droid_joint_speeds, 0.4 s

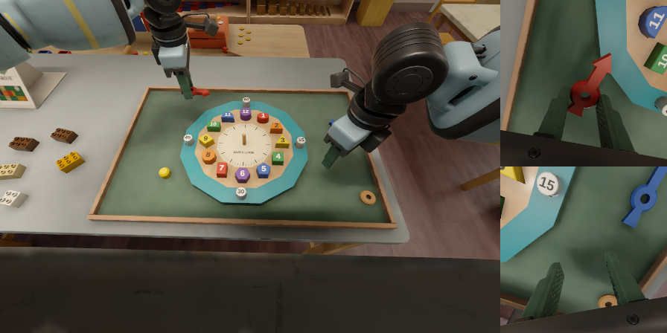R joints 117 46 -81 121 88 -95 37, 447 -183 72, 2 1 -100, 61 -80 1, 48. L joints 131 25 -98 70 97 -88 -37, 635 174 90, 0 1 -100, -99 -15 -1, 31. Torso joints 298. Base. Head 1 60. Camera 214 2 422, 50 1 -87, 2 -100 0

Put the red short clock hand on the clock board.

[-0.10, 0.72, 0.07, 0.60, 0.03, 0.07, -1.34, 0.56, 0.04, -0.12, 0.03, 0.66, 0.01, 0.05, 0.20, 0.77, -0.003, 0.000, 0.000, 0.000, 0.00, 0.00]
